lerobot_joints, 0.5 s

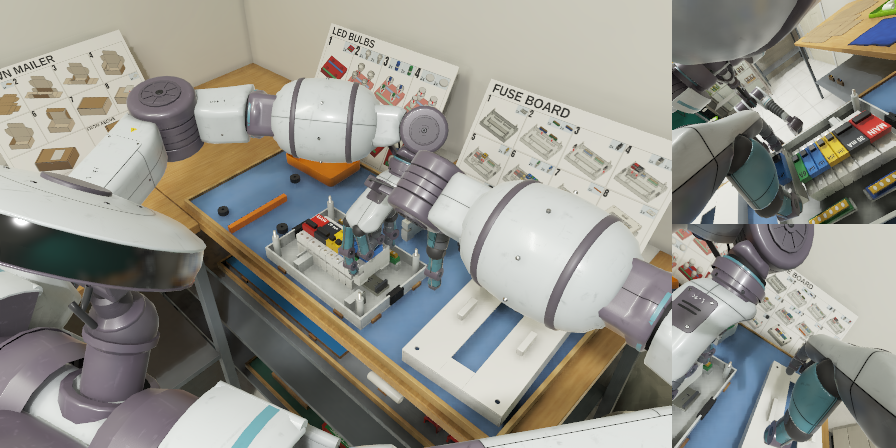R joints 150 63 -101 135 68 -90 90, 624 -238 161, 0 0 -100, 94 -34 0, 60, tips 22 3 153, 21 113 155, 9 55 93. L joints 135 12 -97 85 129 -107 -125, 640 -74 101, 0 -2 -100, 94 -34 1, 51, tips 22 -9 153, 22 -105 155, 9 -56 79. Torso joints 276. Camera -44 -398 824, 66 38 -65, 46 -89 -6
{"right_j1.pos": 149.7, "right_j2.pos": 63.5, "right_j3.pos": -100.6, "right_j4.pos": 134.9, "right_j5.pos": 67.8, "right_j6.pos": -90.2, "right_j7.pos": 90.1, "right_grip.pos": 51, "right_thumb_x.pos": 21.5, "right_thumb_y.pos": 2.9, "right_thumb_z.pos": 153.4, "right_index_x.pos": 20.9, "right_index_y.pos": 112.7, "right_index_z.pos": 154.6, "right_middle_x.pos": 8.6, "right_middle_y.pos": 54.6, "right_middle_z.pos": 93.0, "left_j1.pos": 135.0, "left_j2.pos": 12.4, "left_j3.pos": -96.7, "left_j4.pos": 85.0, "left_j5.pos": 129.0, "left_j6.pos": -107.2, "left_j7.pos": -124.6, "left_grip.pos": 43, "left_thumb_x.pos": 22.4, "left_thumb_y.pos": -9.3, "left_thumb_z.pos": 153.4, "left_index_x.pos": 22.0, "left_index_y.pos": -105.3, "left_index_z.pos": 154.7, "left_middle_x.pos": 8.7, "left_middle_y.pos": -56.2, "left_middle_z.pos": 78.7, "t1.pos": 275.5}

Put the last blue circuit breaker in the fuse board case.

{"right_j1.pos": 149.7, "right_j2.pos": 63.5, "right_j3.pos": -100.7, "right_j4.pos": 134.9, "right_j5.pos": 67.7, "right_j6.pos": -90.1, "right_j7.pos": 90.1, "right_grip.pos": 51, "right_thumb_x.pos": 21.6, "right_thumb_y.pos": 2.5, "right_thumb_z.pos": 153.4, "right_index_x.pos": 21.0, "right_index_y.pos": 112.9, "right_index_z.pos": 154.6, "right_middle_x.pos": 8.6, "right_middle_y.pos": 53.9, "right_middle_z.pos": 92.3, "left_j1.pos": 135.0, "left_j2.pos": 12.1, "left_j3.pos": -97.1, "left_j4.pos": 85.0, "left_j5.pos": 128.1, "left_j6.pos": -108.0, "left_j7.pos": -124.8, "left_grip.pos": 30, "left_thumb_x.pos": 24.1, "left_thumb_y.pos": -34.3, "left_thumb_z.pos": 151.3, "left_index_x.pos": 24.3, "left_index_y.pos": -80.4, "left_index_z.pos": 152.7, "left_middle_x.pos": 8.8, "left_middle_y.pos": -56.2, "left_middle_z.pos": 78.8, "t1.pos": 276.4}
